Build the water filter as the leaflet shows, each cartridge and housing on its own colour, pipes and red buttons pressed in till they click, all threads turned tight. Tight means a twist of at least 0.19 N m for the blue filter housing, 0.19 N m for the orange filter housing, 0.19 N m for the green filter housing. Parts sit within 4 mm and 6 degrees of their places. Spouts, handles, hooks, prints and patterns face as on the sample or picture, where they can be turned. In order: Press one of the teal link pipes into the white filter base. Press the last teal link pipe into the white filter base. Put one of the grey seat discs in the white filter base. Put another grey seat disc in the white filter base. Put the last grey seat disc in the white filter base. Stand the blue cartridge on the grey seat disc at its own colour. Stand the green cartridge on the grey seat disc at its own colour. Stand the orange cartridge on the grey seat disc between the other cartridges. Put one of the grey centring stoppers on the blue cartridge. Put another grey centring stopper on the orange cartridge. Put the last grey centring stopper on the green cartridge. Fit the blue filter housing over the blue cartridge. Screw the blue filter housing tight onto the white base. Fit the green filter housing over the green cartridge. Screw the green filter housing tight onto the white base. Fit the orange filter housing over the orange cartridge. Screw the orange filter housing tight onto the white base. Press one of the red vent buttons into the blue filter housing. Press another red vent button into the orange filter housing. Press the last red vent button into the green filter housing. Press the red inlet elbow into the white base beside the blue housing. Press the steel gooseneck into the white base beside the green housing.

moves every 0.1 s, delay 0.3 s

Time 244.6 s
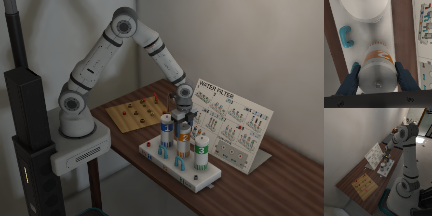C533 R525804675500600502584499555059e466674674

R503500498499554501500
R502500499499554501500
R502500499499554501500
R502500499499554501500
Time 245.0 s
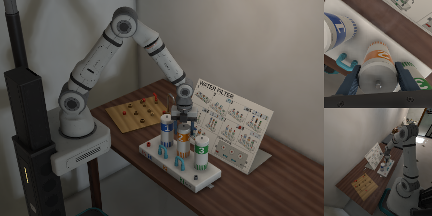C533 R525804675501600501598499478059e466674675

R501500499499551501500
R501500499499532501500
R501500500499512501500
hold
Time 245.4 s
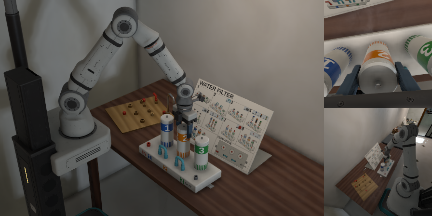C533 R525804675501600500553500415059e466674675

hold
R501500500500502501510
R501500500500500501500
R501500500500481501500
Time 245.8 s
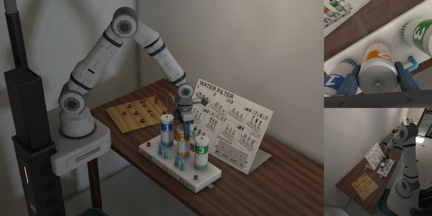C533 R525804675501600500527500404059e466674675

R500500500500459501500
R499500500500449500500
R500500500500447500500
R500499500500447500500
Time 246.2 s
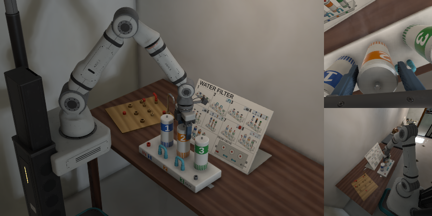C533 R526805675500600500546500411069e466674675

R500500500501448500500
R499500500501448501500
R500500499500447501500
R500500500500447500500
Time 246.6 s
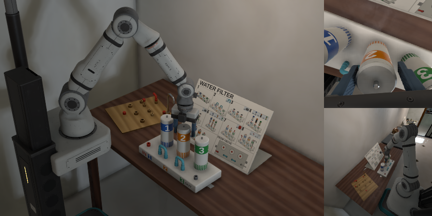C533 R526804675501600500595499470069e466674675

R500500500501447500500
R500499500501447500500
R500500500500447500500
R499500500500447500500
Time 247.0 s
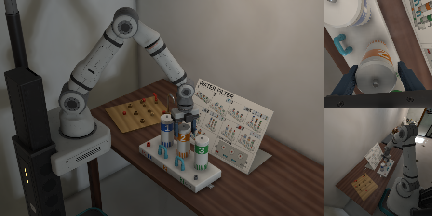C533 R526805675500600500588500547069e466674675

R499500500501447500500
R500500500501448501500
R500500500500448500500
R500500500500447500500
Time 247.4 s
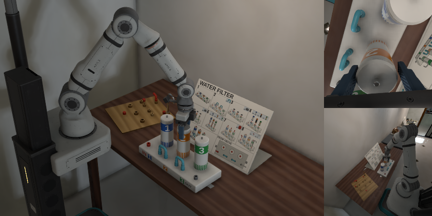C533 R526805675500600500528499596069e466674675

R500499500500447500500
R500499500500447500500
R500500500500447500500
R500500500501447500500
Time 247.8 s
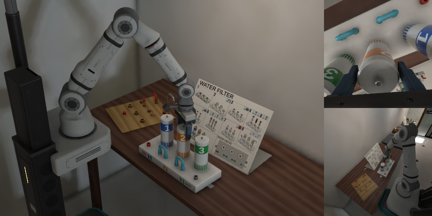C533 R526805674500600500451500587069e466674674

R500500500501447500500
R500500500500447500500
R500500500500448500500
R500500500500448500500
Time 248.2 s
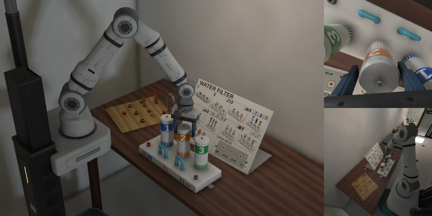C533 R526804675500600500403500526069e466674675

R500500499500447500500
R500499500500447500500
R500499500501451500482
R500500500501468501500
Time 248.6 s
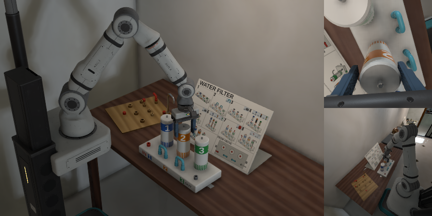C533 R526805674500600500414500449069e466674675

R500500499500491500500
R500500500499519500500
R501500501499542500500
R501500501499552500500
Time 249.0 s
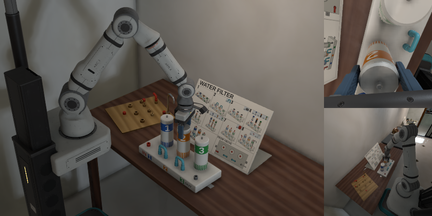C533 R526804674499600500456499410060e466674675

R501500502499554500500
R501500502499554500490
R502500502499554500500
R502500502499554500500
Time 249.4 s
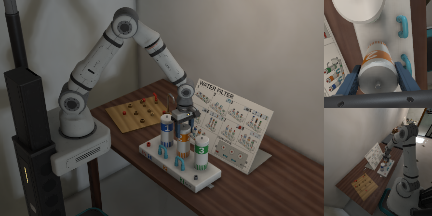C533 R525805674500600500413500451059e466674674

R503500502499554501500
R503500502499554501500
R503500502499554501500
R504500502499554501500
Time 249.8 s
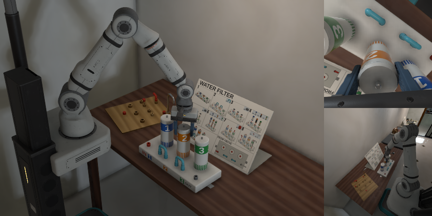C533 R525805674500600501404500528059e466674674

R504500502499554501500
R504500501499554501500
R505500501499554501500
R505500501499554501500
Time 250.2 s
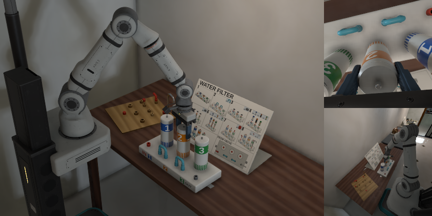C533 R525805674500600501452499588059e466674674

R505500500499554500500
R505500500499554500500
R505500499499554500500
R505500499499554501500
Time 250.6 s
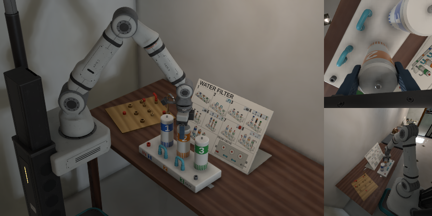C533 R525805675500600501530499596059e466674674

R504500499499554501500
R504500498499554501500
R503500498499554501500
R503500498499554501500
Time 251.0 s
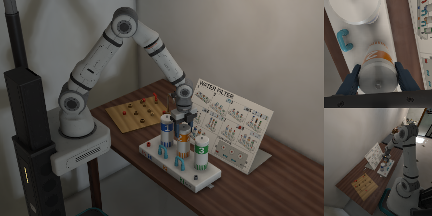C533 R525805675501600501589499546059e466674674

R503500498499554501500
R502500498499554501500
R502500498499554501500
R501500498499554501500
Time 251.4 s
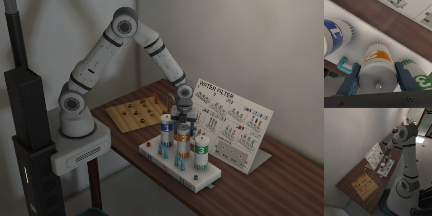C533 R525805675501600501595499468059e466674675

R501500499499550501500
R501500499499532501500
hold
R500500500500503501500
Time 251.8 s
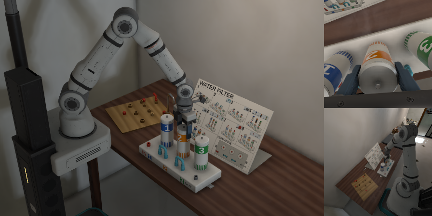C533 R526805675501600500544499410059e466674675

hold
hold
R500500500500501501510
R500500500500499501500
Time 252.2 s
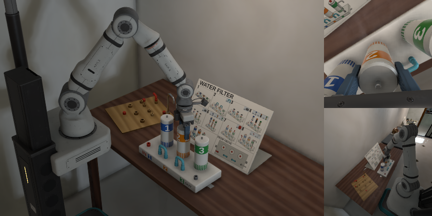C533 R526805675501600500527499404059e466674675

R500500500500480501500
R500500500500459501500
R500500500500449501500
R500500500500447501500
R500500500500447500500
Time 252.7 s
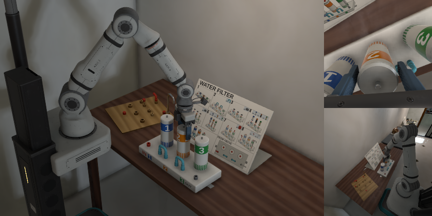C533 R526805675501600500546499411069e466674675

R500500500501447500500
R500499500501447500500
R500500499500447500500
R500500500500448500500
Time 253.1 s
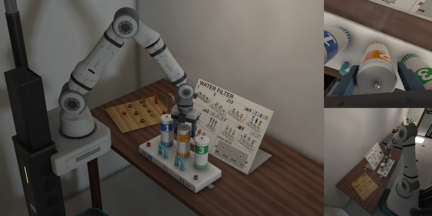C533 R526805675501600500595499470069e466674675

R499500500500448501500
R500500500500447501500
R500500500501447500500
R500500500501447500500
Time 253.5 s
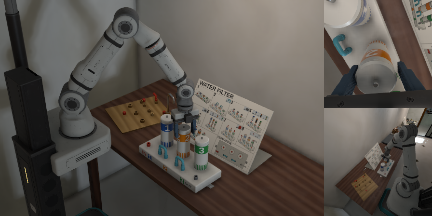C533 R526805675501600500588499547069e466674675

R500499500500447500500
R500499500500447500500
R500500500501447500500
R500500500501447500500
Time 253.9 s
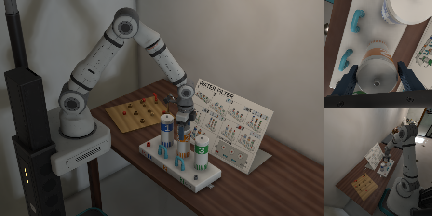C533 R526805674500600501528499596069e467675674

R500500500500447500500
R499500500500447500500
R499500500500448500500
R500500500500448500500
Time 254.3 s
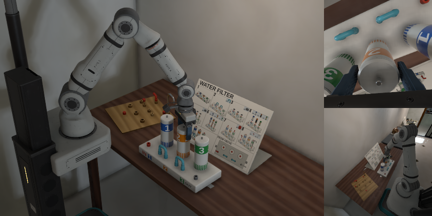C533 R526805675500600501451499587069e467675674

R500499500500447500500
R500500500500447500500
R500500500500447500500
R500500500501447501500
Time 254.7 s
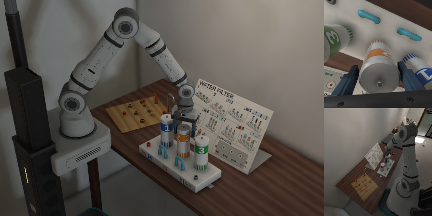C533 R526805675500600500403500526069e467675675

R500500499501447501500
R500500499500448500500
R500499500500451499482
R500499501500468500500
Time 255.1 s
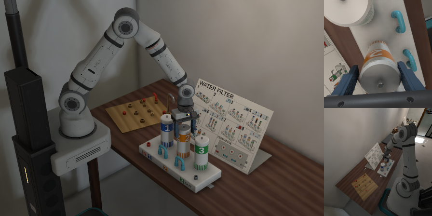C533 R526805675499600500414499449069e467675675

R500500500500491500500
R500500500500519500500
R501501501500541500500
R501501501500551500500
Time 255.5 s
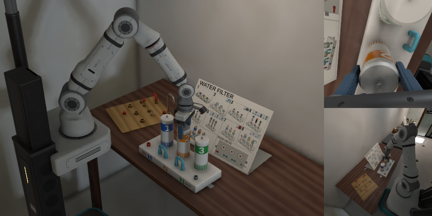C533 R525805674500600499456499410060e467675675

R502501501500553500500
R502501501499553500500
R502501502499553500500
R502501502499553500500
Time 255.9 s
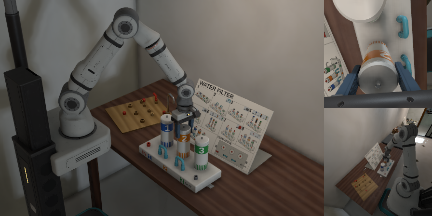C533 R525805674499600500414500449059e467675675

R503501502499553500500
R503501502499553500500
R503501502499553500500
R503501502500553500500
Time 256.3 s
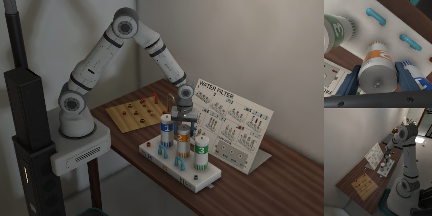C533 R525805674500600500403499524059e467674674

R504501501500553499500
R504501501499553499500
R504501501499553499500
R504501501499553500500
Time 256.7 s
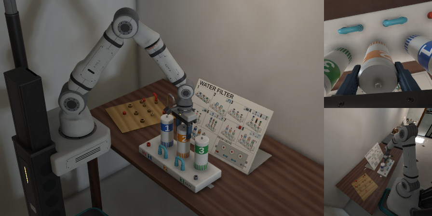C533 R525805674499600501448499585059e467675674

R504501500499552500500
R504501500499552500500
R504501500498553500500
R504501499498553500500
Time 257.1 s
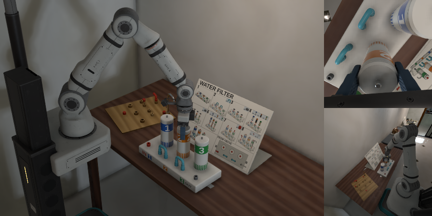C533 R525805675500600501523499597059e467674674

R504500499498553500500
R504500499498553500500
R503500499498553501500
R503500499499553501500
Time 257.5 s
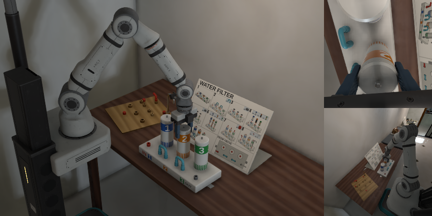C533 R525805675501600501584499554059e466674674

R503500499499553501500
R502500499499554501500
R503500500499553500500
R503500500499536500500
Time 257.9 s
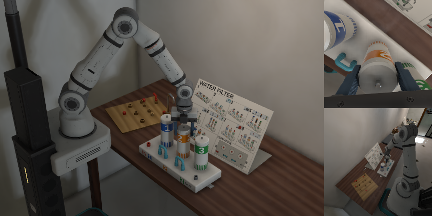C533 R525806675501600500598499481060e466674674

R502500500500516500500
hold
hold
R502500499500506500521
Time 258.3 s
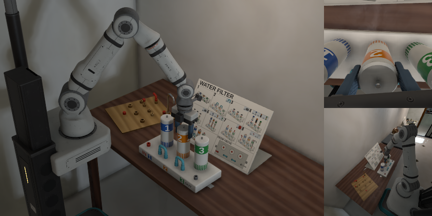C533 R525806675500600499575500434059e467675675

hold
hold
hold
hold
hold
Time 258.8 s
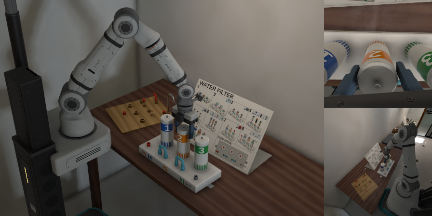C533 R526806674500600499573500432069e467675675

hold
hold
R500490500
R500478500
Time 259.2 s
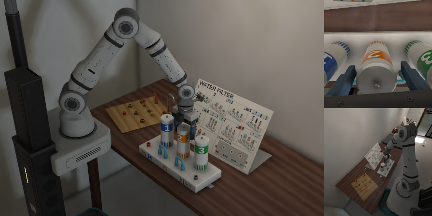C533 R526806674500600500571500430080e467675675

R499464501
R498456502500499500460
R494461508500497500460
R488474516500494500460
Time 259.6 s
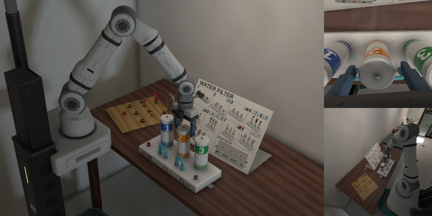C533 R526799674500600500571500430080e464673675

R479489527500488500460
R472500536500484500465
R468506541500482501500
R467507543501481501500
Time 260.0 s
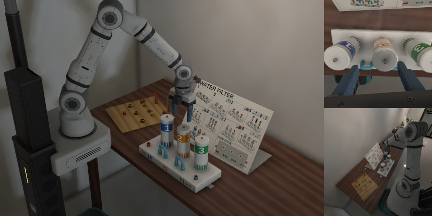C533 R522785680501600500576499435064e452666676

R466509543501481500500
R467511543501481500500
R467515542501482501500
R468519541500482501500
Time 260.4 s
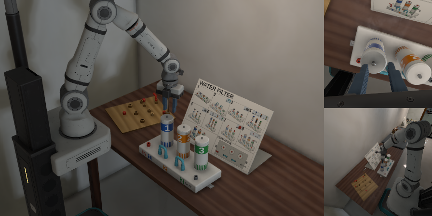C533 R508787698500600500591500459033e445663682

R469522540500483500500
R470524540501483500500
R470525539501483501500
R470525539501483501500
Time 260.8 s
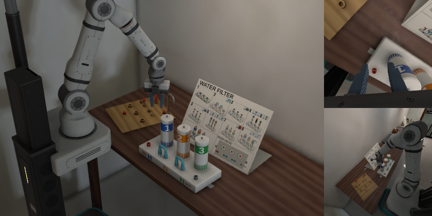C533 R494794716500600499599500485033e441663690

R469525540501483500500
R470525540501483500500
R470525539501483501500
R470525539501483501500
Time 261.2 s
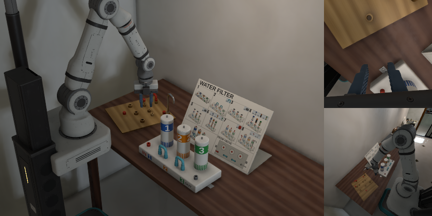C533 R481805733500600500599500511033e443666701

R470525540501483500500
R471526540501483500500
R471526539500483500500
R474525536501485500500
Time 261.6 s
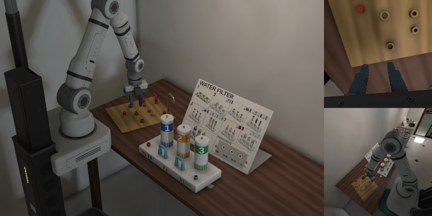C533 R467816751500600500593500536033e443672717

R479522528501488501500
R486517518501492501500
R493509509
R498503503500499500500
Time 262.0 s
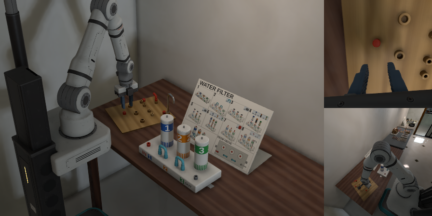C533 R455827767500600500582500557033e439681733

hold
hold
R498509504
R496518508
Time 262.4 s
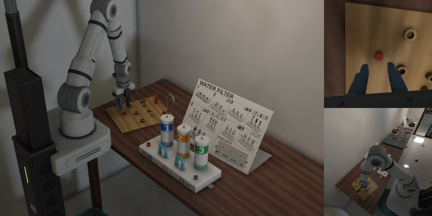C533 R453830770500600500579500561033e438685739

R497521506
R500518502500500500467
R500511500
R500505500
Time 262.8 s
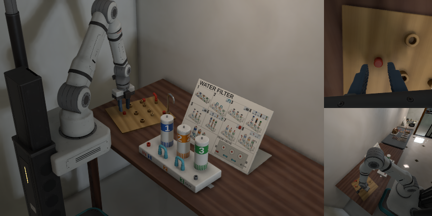C533 R452836772500600500579500561033e438689742

hold
hold
hold
hold
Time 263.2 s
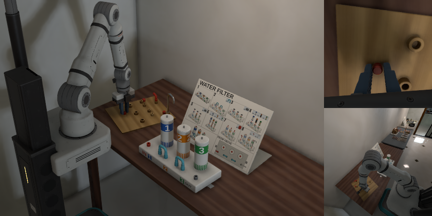C533 R452840773500600500579500561017e440693746

hold
R501491498
R503480495
R509472487
R516468478
R522470469500499500500
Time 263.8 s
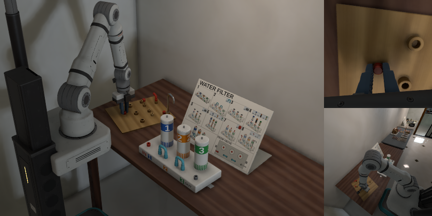C533 R452838772500600500579500561016e439692745

R525473464
R527475462500499500500
R528475462
R527476462499499500500
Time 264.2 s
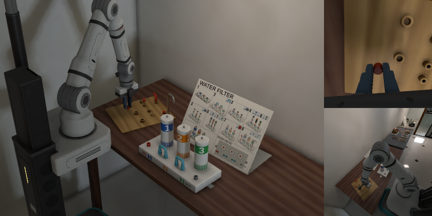C533 R458826763500600501579500562016e441681732

R527476462
R527475463499499500500
R527475462
R527476462500499499500
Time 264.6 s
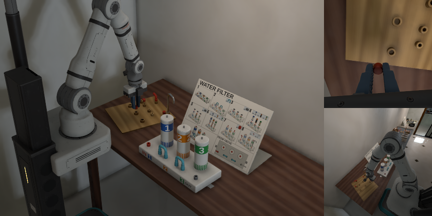C533 R470815747500600501578500563016e444672716

R528476463
R528475463499499500500
R528475462499498500500
R528476462
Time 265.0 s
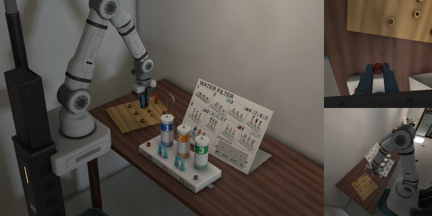C533 R482804730500600501577500564016e443666700

R529478462
R529482462499499500500
R528487463
R522493470
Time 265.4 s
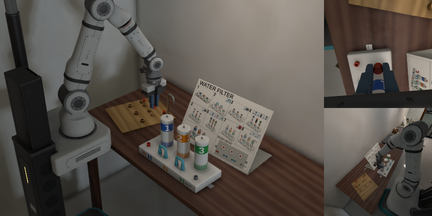C533 R494793713500600501576499565016e440662689

R516497479
R509499490
R503500497500499500500
R500500500
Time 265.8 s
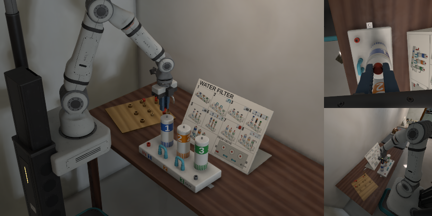C533 R505787698500600501575500566016e442662682

hold
R500501501
R500506502
R499512502
